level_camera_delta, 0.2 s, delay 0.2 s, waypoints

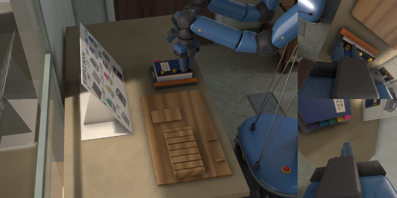R 46 1000 1604, -63 76 -15, -76 -64 -11, 0. L 108 1034 1434, 0 100 0, -86 0 -51, 26. Base. Camera 1109, -3 64 77, 100 5 0

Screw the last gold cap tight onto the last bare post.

R500500500500501500500 L499500500500442501474 B500500500
